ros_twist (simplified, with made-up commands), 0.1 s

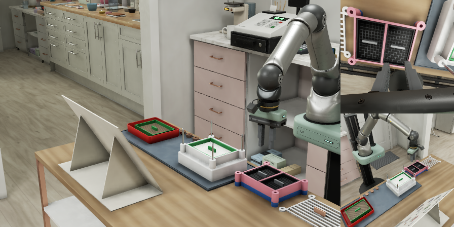R 582 211 147, 0 -1 -100, 27 -96 1, 26. Base. Camera 1654 1273 771, -52 -79 -33, -83 56 -2

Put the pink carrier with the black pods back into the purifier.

twist: {linear: {x: -0.024, y: 0.082, z: -0.094}, angular: {x: 0.00, y: 0.01, z: -0.67}}
gripper: {position: 0.026}
cmd_vel: {linear: {x: 0.000, y: 0.000}, angular: {z: 0.00}}
